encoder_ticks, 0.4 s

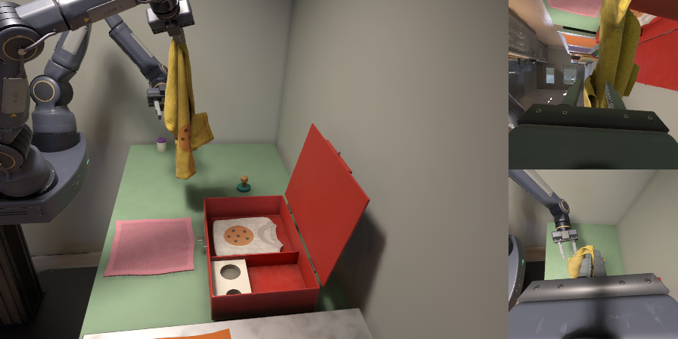R joints -3 22 27 58 6 78 -71, 514 -46 595, 23 69 -69, 96 -4 28, 3. L joints -6 29 -11 110 72 62 45, 466 33 332, 17 -94 -30, 98 18 0, 46. Torso joints 577. Base. Camera 529 -1135 815, 18 84 -51, 98 -16 7
2018,2297,2358,2713,2114,2940,1244,3,1980,2375,1917,3301,2871,2753,2558,46,577,0,0,2048

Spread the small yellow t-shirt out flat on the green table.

2018,2297,2358,2713,2114,2940,1243,5,1969,2380,1925,3300,2882,2738,2559,46,577,0,0,2048
